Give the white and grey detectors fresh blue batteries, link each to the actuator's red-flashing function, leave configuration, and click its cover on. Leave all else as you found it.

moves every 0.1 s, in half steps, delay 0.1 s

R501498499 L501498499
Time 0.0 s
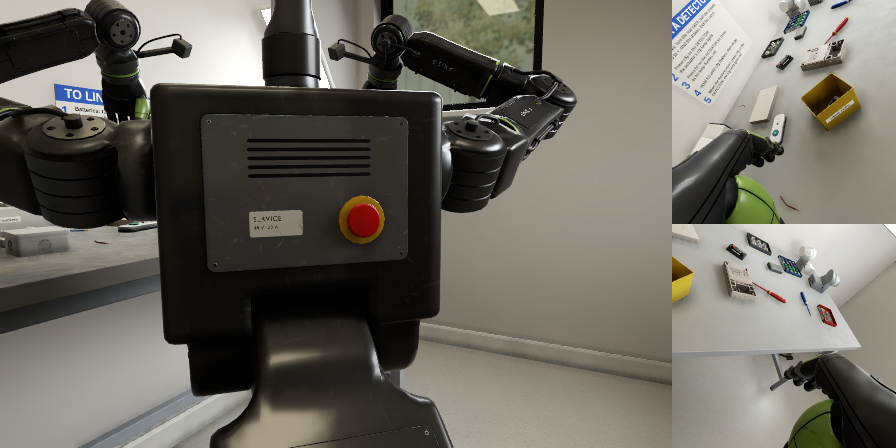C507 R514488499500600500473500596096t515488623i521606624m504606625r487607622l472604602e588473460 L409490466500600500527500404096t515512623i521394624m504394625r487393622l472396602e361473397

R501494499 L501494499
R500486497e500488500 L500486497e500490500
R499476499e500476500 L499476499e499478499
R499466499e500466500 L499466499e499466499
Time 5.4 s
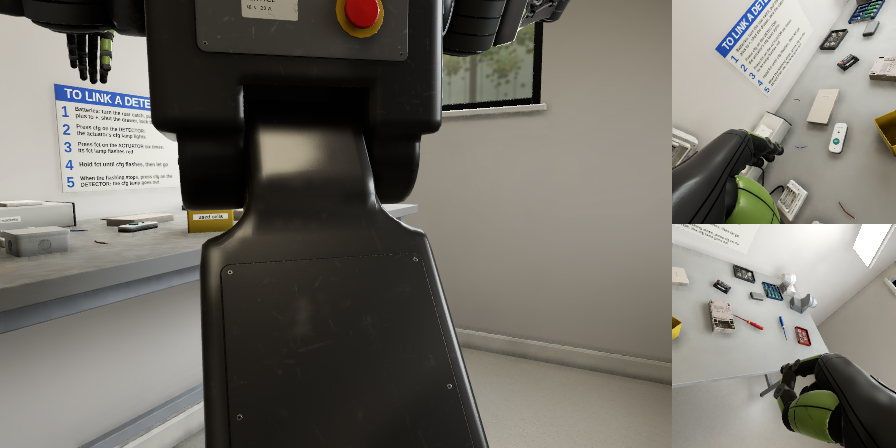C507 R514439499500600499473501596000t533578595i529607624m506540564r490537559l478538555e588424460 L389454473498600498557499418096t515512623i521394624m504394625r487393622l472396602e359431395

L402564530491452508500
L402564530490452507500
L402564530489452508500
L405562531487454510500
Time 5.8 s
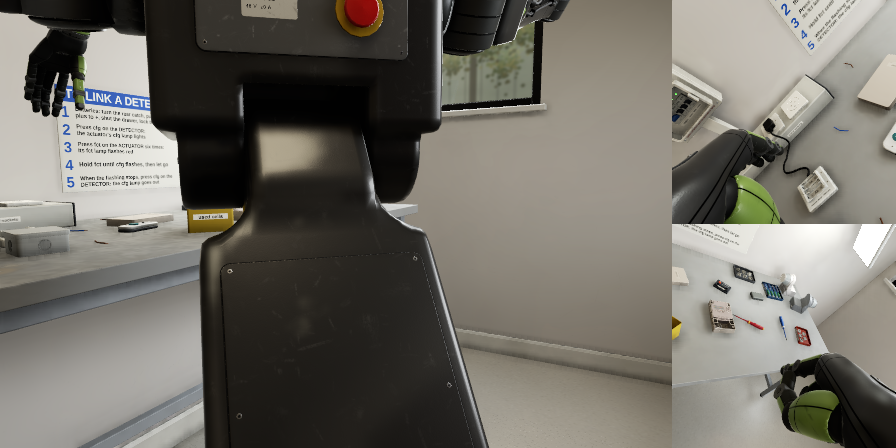C507 R514439499500600500473501596000t533578595i528606624m506540564r490537559l478538555e588424460 L364471481495599489585498448096t515512623i521394624m504394625r487393622l472396602e360435403

L412558529489458508500
L430544523491466508500
L453528515496476507500
L477512505498488504500
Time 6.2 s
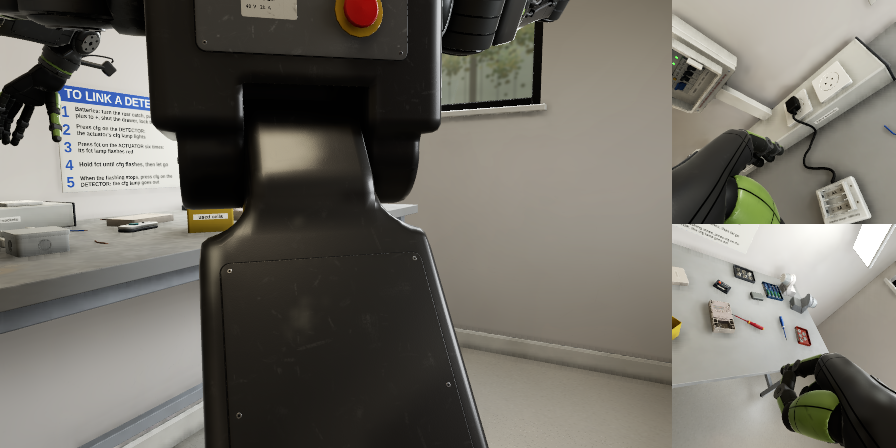C507 R514439499500600499473501596000t533578595i528606624m506540564r490537559l478538555e588424460 L347483486495598479597499474096t515512623i521394624m504394625r487393622l472396602e365439413

hold
hold
hold
hold
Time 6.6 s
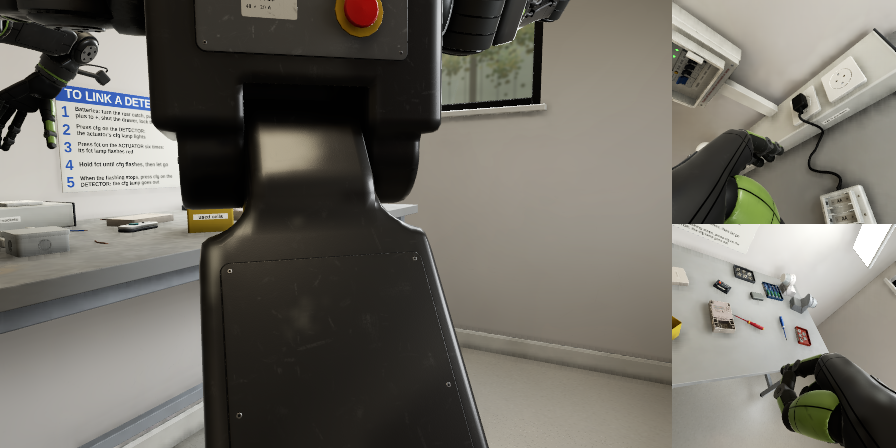C507 R514439499500600500473501596000t533578595i528606624m506540564r490537559l478538555e588424460 L345484487495597478597500477096t515512623i521394624m504394625r487393622l472396602e365439414

hold
L503496500
hold
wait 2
B501500500
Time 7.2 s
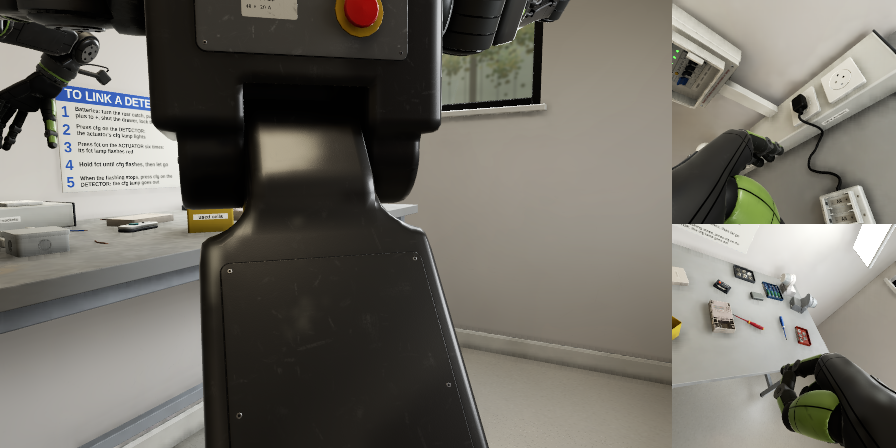C507 R514439499500600499473501596000t533578595i528606624m506540564r490537559l478538555e588424460 L345483487495597478597500477096t515512623i521394624m504394625r487393622l472396602e365439414

B504498499
B508496498
B512494497
B517493496
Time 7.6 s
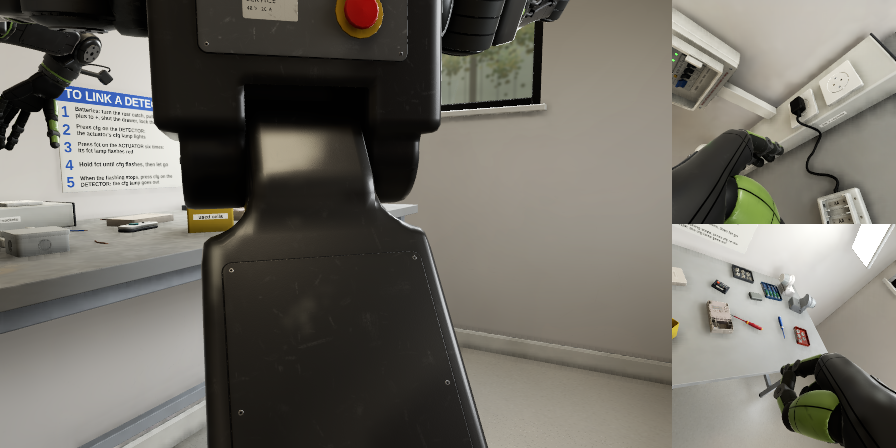C507 R514439501501600500473500596000t533578595i528606624m506540564r490537559l478538555e588424461 L346483490495598478597500477096t515512623i521394624m504394625r487393622l472396602e366439416

B521491495
B525489495
L501496499 B528487494
B532485493
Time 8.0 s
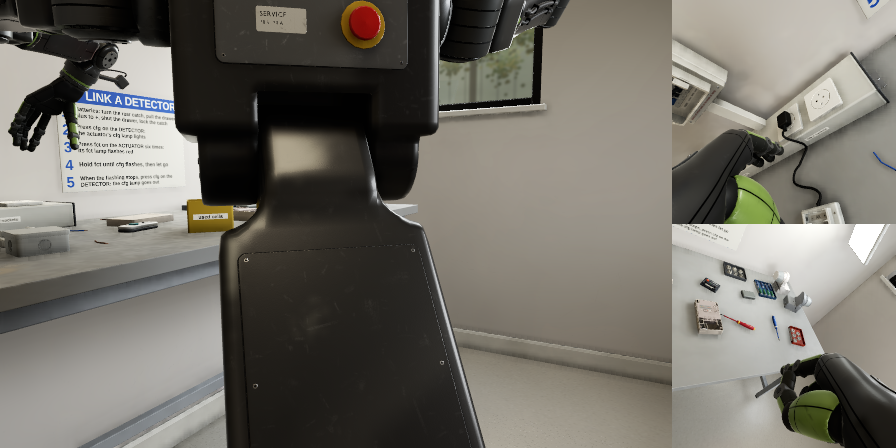C507 R518439513501600499475501597000t533578595i528606624m506540564r490537559l478538555e592424473 L350484505494597478597500475096t515512623i521394624m504394625r487393622l472396602e368439432

B535483491
B538482491
B541481490
B545480490
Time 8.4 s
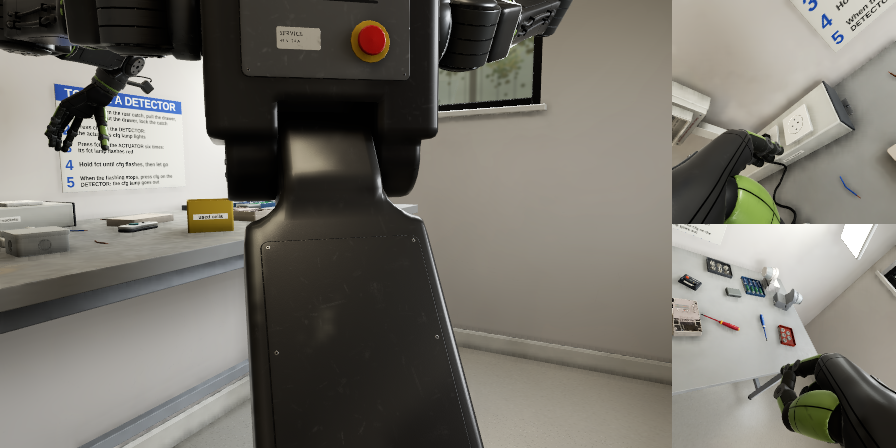C507 R525439528500600500477501597000t533578595i528606624m506540564r490537559l478538555e596424484 L356483524494597478596500473096t515512623i521394624m504394625r487393622l472396602e372439448

L501498499 B548478489
B549477489
B552476488
B554475487
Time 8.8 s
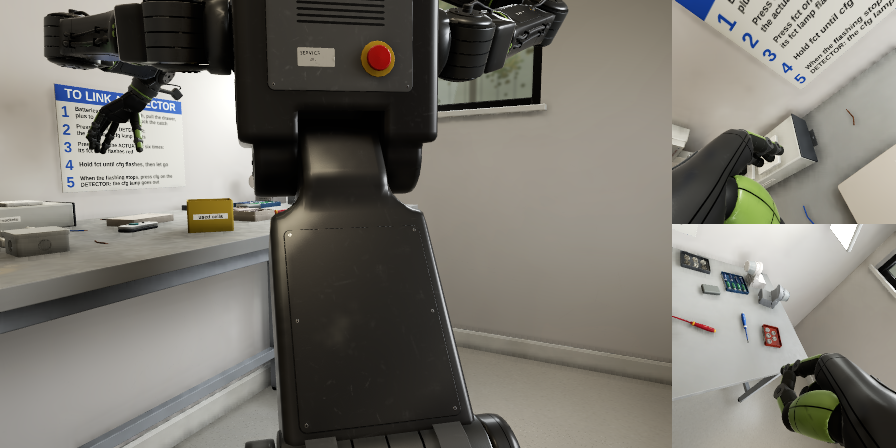C507 R535439553500600500481501598000t533578595i528606624m506540564r490537559l478538555e605424508 L366483556493597479595500469096t515512623i521394624m504394625r487393622l472396602e380439482

B555474487
B557473487
B558473487
B558472486
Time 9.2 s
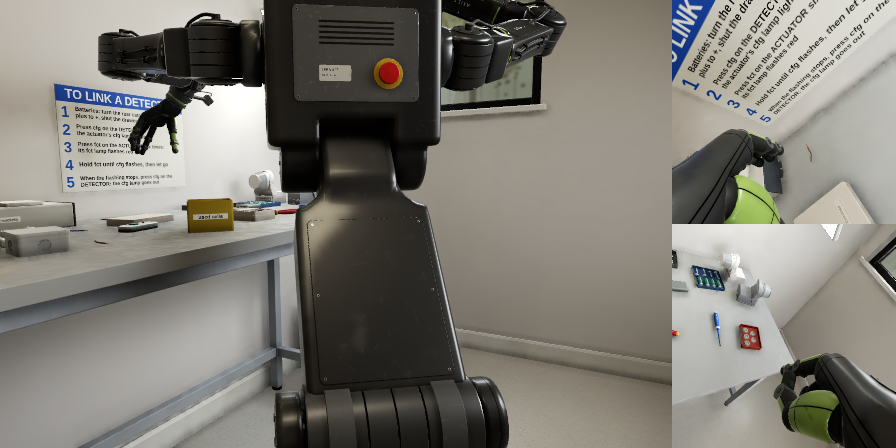C507 R545439575500600499484501599000t533578595i528606624m506540564r490537559l478538555e613424525 L376483584492597479594500466096t515512623i521394624m504394625r487393622l472396602e386439505

B559472486
B559473486
B559473486
B558473487
